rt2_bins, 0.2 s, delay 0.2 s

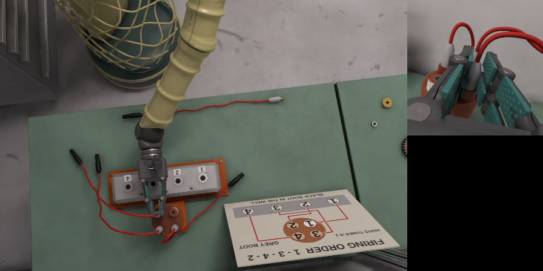R 680 -735 181, 56 -83 2, -83 -56 1, 16. Camera 779 -642 1175, -8 16 -98, 89 45 0

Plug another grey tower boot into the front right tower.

0 128 128 129 128 128 128 255
